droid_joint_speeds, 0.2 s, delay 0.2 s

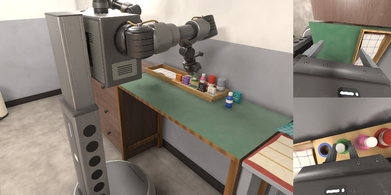R joints 93 1 -115 76 -60 -18 -14, 657 -41 55, 47 -1 -88, -1 -100 0, 32. L joints 121 46 -124 125 -69 11 67, 437 317 167, 1 0 -100, 99 -16 1, 110. Torso joints 708. Base. Camera -369 -887 547, 53 72 -44, 80 -60 -2

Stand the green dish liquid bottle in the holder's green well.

[0.03, 0.01, 0.02, 0.06, -0.04, 0.00, 0.04, 0.57, 0.00, 0.00, 0.00, 0.00, 0.00, 0.00, 0.00, 0.00, 0.000, 0.000, 0.000, 0.00]
